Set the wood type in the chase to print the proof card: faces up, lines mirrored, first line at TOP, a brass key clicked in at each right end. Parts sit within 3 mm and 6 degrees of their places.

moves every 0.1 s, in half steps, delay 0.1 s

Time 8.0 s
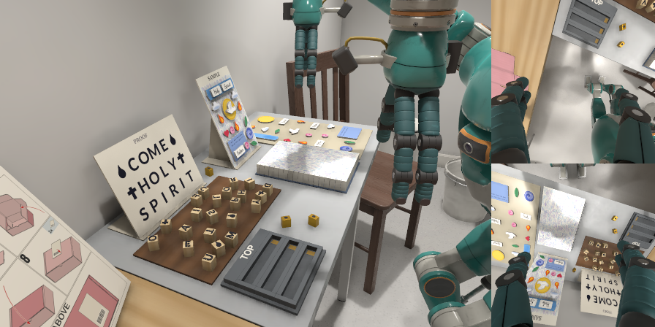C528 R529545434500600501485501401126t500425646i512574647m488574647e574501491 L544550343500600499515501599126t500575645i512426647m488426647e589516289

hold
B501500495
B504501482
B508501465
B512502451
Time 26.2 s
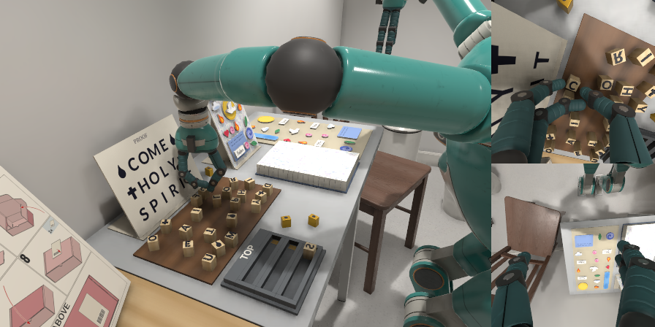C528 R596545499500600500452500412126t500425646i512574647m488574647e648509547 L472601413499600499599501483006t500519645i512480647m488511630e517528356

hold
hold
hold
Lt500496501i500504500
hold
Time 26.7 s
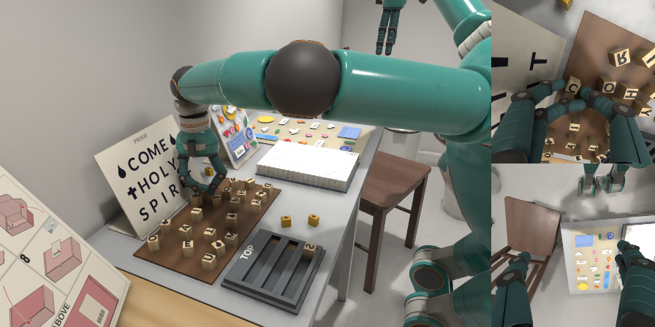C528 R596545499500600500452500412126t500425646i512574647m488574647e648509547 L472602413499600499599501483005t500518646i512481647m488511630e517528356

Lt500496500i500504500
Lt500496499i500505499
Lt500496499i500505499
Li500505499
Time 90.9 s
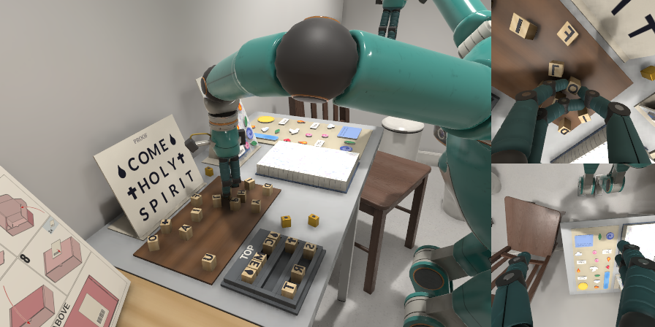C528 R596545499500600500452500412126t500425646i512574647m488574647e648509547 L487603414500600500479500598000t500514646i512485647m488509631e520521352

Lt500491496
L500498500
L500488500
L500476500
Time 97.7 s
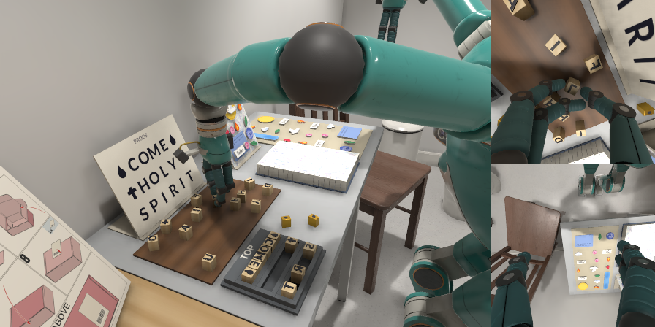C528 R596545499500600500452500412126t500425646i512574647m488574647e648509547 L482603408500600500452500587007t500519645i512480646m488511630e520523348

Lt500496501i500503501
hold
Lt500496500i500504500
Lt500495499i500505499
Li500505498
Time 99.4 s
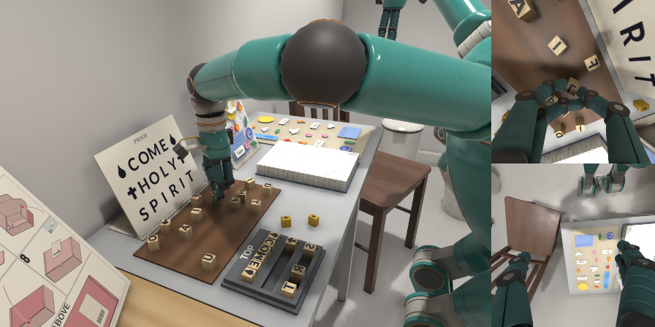C528 R596545499501600500452500412126t500425646i512574647m488574647e648509547 L481598408500600500452500587000t500513646i512484647m488509631e521521348

L507472487500482498500
L513488473500464500500
L521496458498442500500
L526496446498426500500e525492450
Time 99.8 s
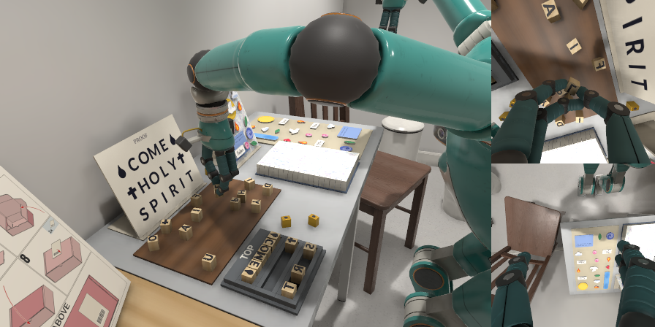C528 R596545499501600500452500412126t500425646i512574647m488574647e648509547 L484594402500600500430500571000t500513646i512484647m488509631e524520342

L529496439498420500500e530494445
L531496439500418498500
L531498441500418498500
L531500441498418498500
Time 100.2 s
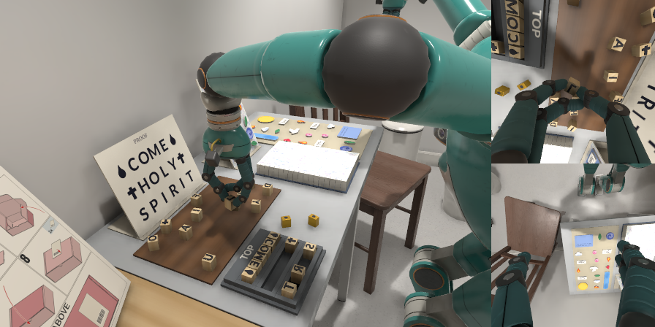C528 R596545499500600500452500412126t500425646i512574647m488574647e648509547 L491593389501600500402501517000t500513646i512484647m488509631e531520328

L531500439498416498500
L531500439498416498500
L531500439498418498500
L531502441500418500500
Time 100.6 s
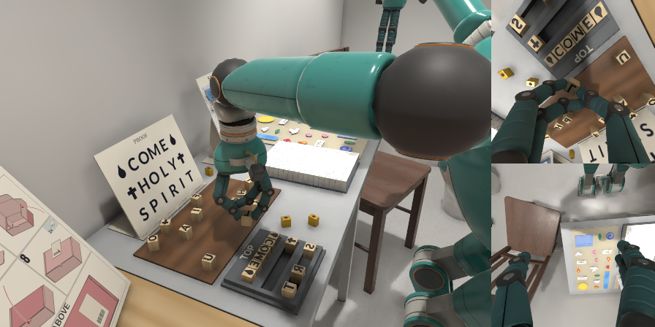C528 R596545499500600500452500412126t500425646i512574647m488574647e648509547 L498593376502600500411502455000t500513646i512484647m488509631e540525316

L529502441500418500500
L531502439500418498500
L531504439500418498500e553536455
L530506443498420498500e553538459
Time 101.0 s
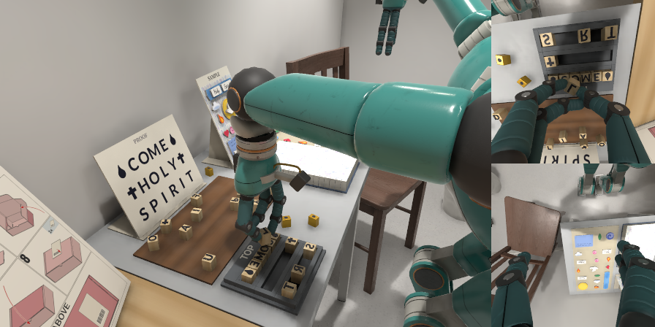C528 R596545499500600500452500412126t500425646i512574647m488574647e648509547 L505594363501600502454502411000t500513646i512484647m488509631e552532305

L523506458500438498500
L515504471500460500500
L508502485498480500500
hold
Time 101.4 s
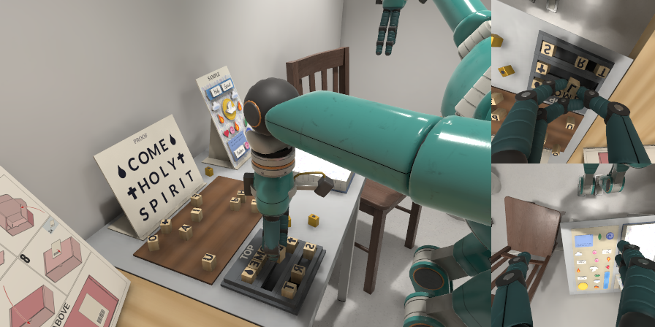C528 R596545499500600500452500412126t500425646i512574647m488574647e648509547 L509595356501600502486502401000t500513646i512484647m488509631e559536300

hold
L498504500504492496500
L498510498509484493500
L498518498507488495500
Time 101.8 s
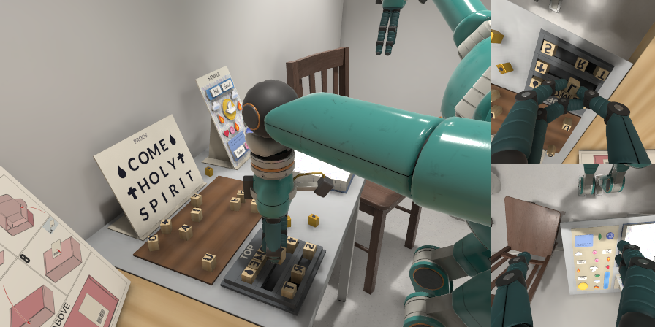C528 R596545499500600500452500412126t500425646i512574647m488574647e648509547 L509596356503600505493505400000t500513646i512484647m488509631e559536300

L498526500
L500526500
L500522500
L500514500
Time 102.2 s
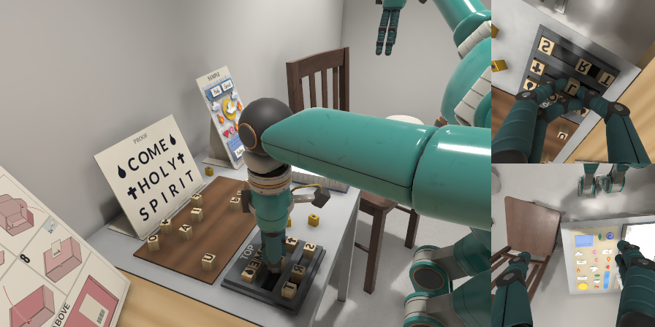C528 R596545499500600500452500412126t500425646i512574647m488574647e648509547 L509601356504600506495506400000t500513646i512484647m488509631e559535300

hold
hold
hold
Lt500503499i500497500
Li500496500
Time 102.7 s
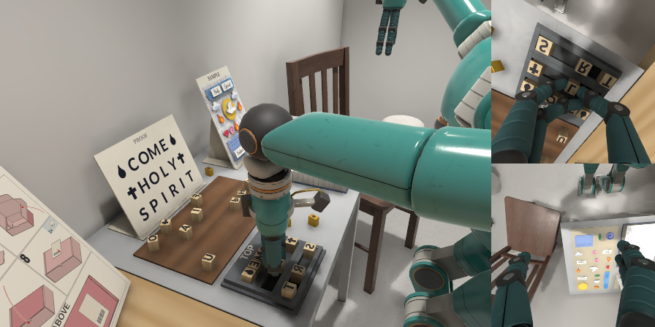C528 R596545499500600500452500412126t500425646i512574647m488574647e648509547 L509602356504600506494506400000t500514645i512484648m488509631e559535300

Lt500503499
Lt500505500i500498500
Lt500503501
hold
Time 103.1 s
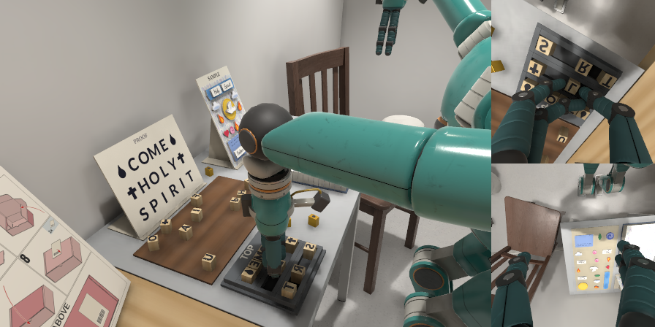C528 R596545499500600500452500412126t500425646i512574647m488574647e648509547 L509602356504600506494507400007t500520646i512481647m488511630e559535300

Li500500499
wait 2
L500480500
L498464502e498508500
L483472512500510500500
L463488522498522500500
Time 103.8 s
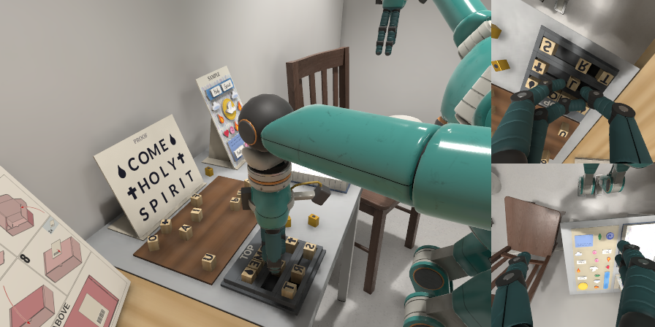C528 R596545499500600500452500412126t500425646i512574647m488574647e648508547 L508597356504600506493507400007t500520646i512480647m488511630e558535301

L444496536498534502500
L429496547498544502500
L420496550498550504500
L418498551500550504500
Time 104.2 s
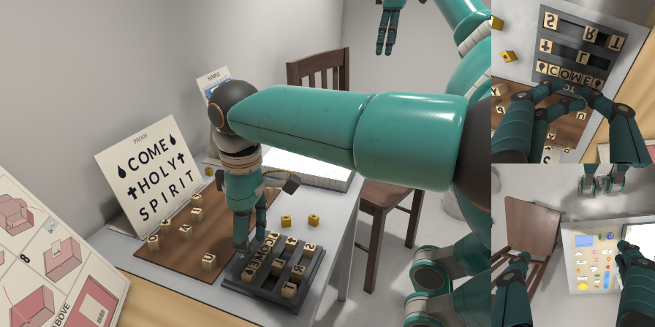C528 R596545499501600500452500412126t500425646i512574647m488574647e648508547 L494596364505600503466504406007t500520646i512480647m488511630e543526313

L420500552500550504500
L422500550500550504500
L422502550500548504500
L422504550499550506500e451490583
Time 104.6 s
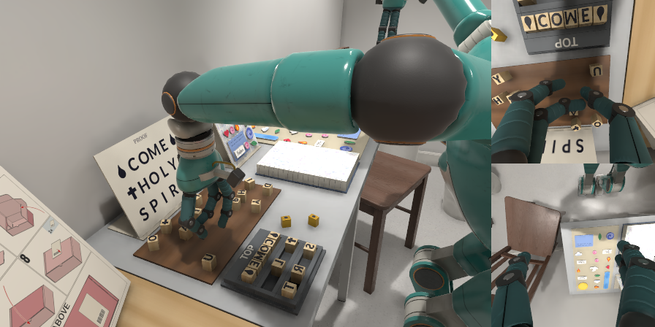C528 R596545499500600500452500412126t500425646i512574647m488574647e648508547 L477596375503600501433503426007t500520646i512480647m488511630e529522330

L422506550499550506500
L425506546502548504500
L442508536502538504500
L463506522500524504500
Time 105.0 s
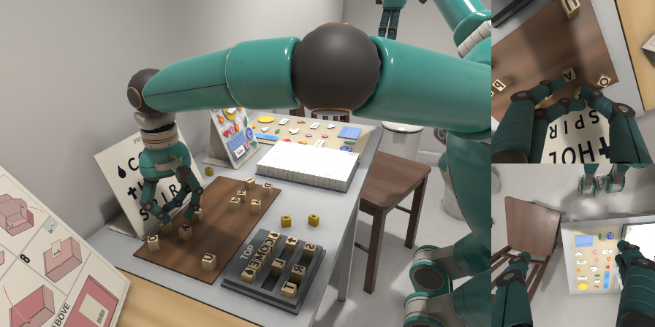C528 R596545499500600500452500412126t500425646i512574647m488574647e648509547 L460597385501600500411501455007t500520646i512480647m488511630e520524348

L483502510500512502500
hold
hold
hold
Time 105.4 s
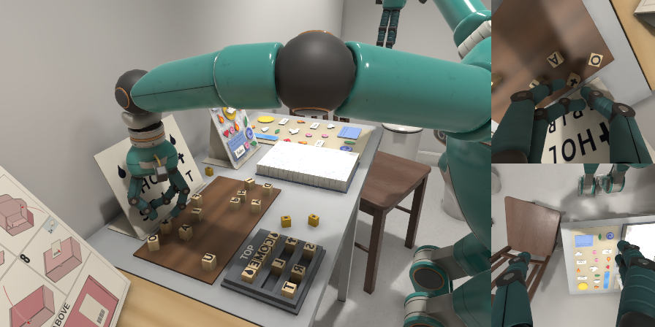C528 R596545499500600500452500412126t500425646i512574647m488574647e648509547 L456597387500600500408500462007t500520646i512480647m488511630e519525351

hold
L498512500500498502500
L496522498
L498526498
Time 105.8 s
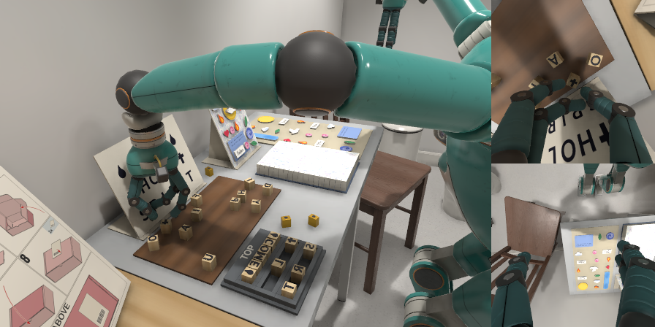C528 R596545499500600500452500412126t500425646i512574647m488574647e648509547 L456599387499600500408499461007t500520646i512480647m488511630e519526350

L500522500
L500512500
hold
L500500500
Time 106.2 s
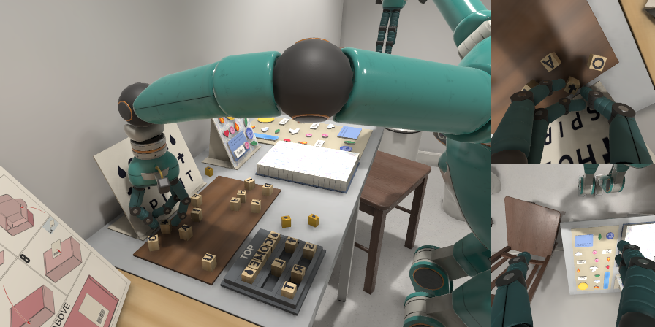C528 R596545499500600500452500412126t500425646i512574647m488574647e648509547 L456603387499600500408499461007t500520646i512480647m488511630e518527350

hold
Lt500495500i500503501
Li500504500
Lt500495500i500504500
Lt500496499i500505499
Li500505499
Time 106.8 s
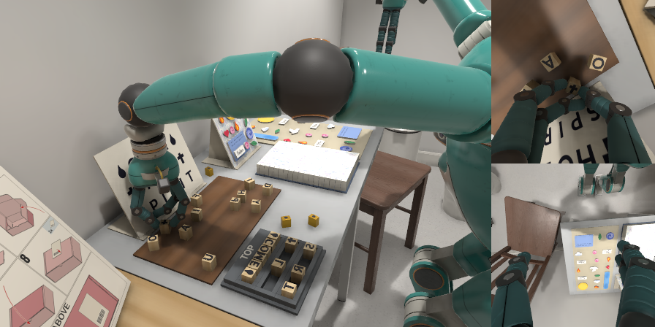C528 R596545499500600500452500412126t500425646i512574647m488574647e648509547 L456603387499600500408499461002t500516646i512484647m488510630e518527351

Li500505499
Lt500494499i500505499
hold
Lt500493498
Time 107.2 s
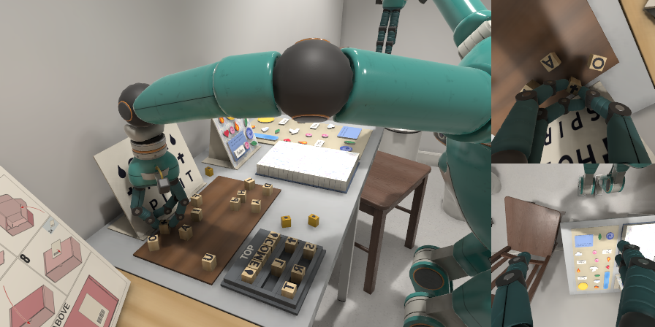C528 R596545499500600500452500412126t500425646i512574647m488574647e648509547 L456603387499600500408499461000t500515647i512485647m488510631e518527351

Lt500491497
Lt500491496
Lt500491496
hold
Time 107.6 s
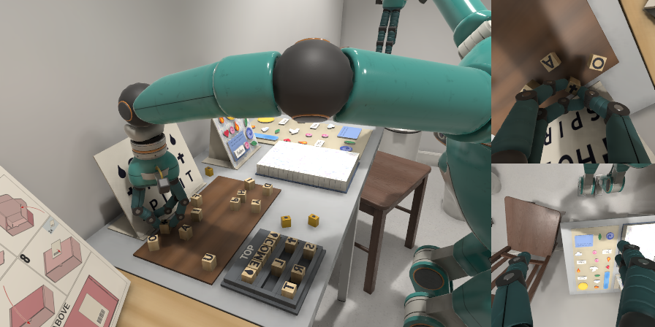C528 R596545499500600500452500412126t500425646i512574647m488574647e648509547 L456603387499600500408499461000t500513646i512485647m488509631e518527351

L500498500
L500490500
L500478500
L500464500
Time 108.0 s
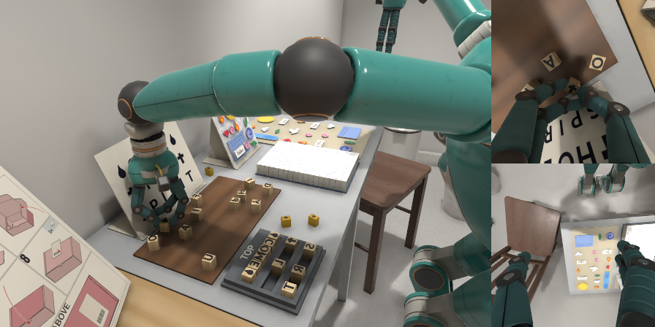C528 R596545499501600500452500412126t500425646i512574647m488574647e648509547 L456600387499600500408499461000t500513646i512484648m488509631e519526350

L502458498500502500500
L513470489500516500500
L529488477500536500500
L546494463498556500500
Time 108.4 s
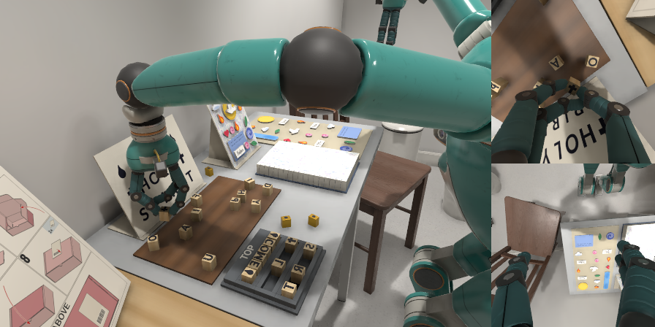C528 R596545499501600500452500412126t500425646i512574647m488574647e648509547 L459594385499600500403499474000t500513646i512484648m488509631e521523345

L560494452498570498500e536492427
L566496449500576498500e542494424
L566498449500578498500e546502425
L566498447498578498500e548506429
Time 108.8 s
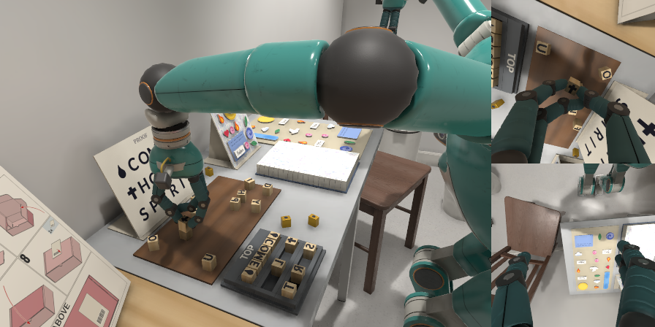C528 R596545499501600500452500412126t500425646i512574647m488574647e648509547 L473593374500600500405500530000t500513646i512484648m488509631e530523328

L566498447498578498500
L566500447498578498500
L566502447498578498500
L566502449498578498500
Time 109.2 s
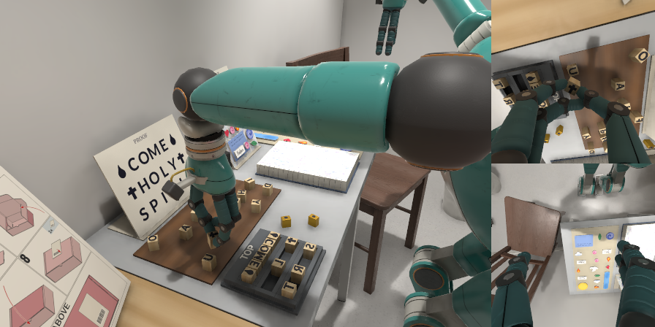C528 R596545499500600500452500412126t500425646i512574647m488574647e648509547 L488593362500600498438501579000t500513646i512484648m488509631e542526313

L568504449498578500500
L568506447498578500500
L564506449498576498500e567534453
L548504461498560498500
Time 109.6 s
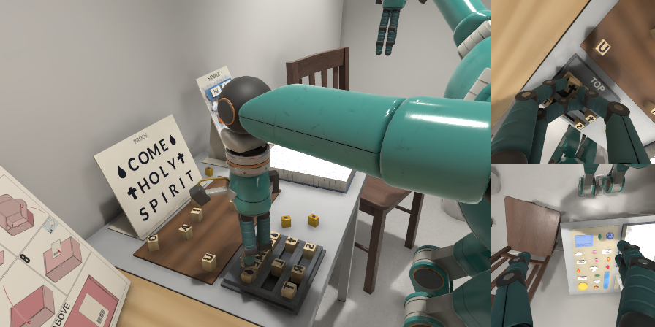C528 R596545499500600500452500412126t500425646i512574647m488574647e648509547 L503594351499600497493502600000t500513646i512484648m488509631e557533302

L533504475498538500500
L515504488498518500500
hold
hold
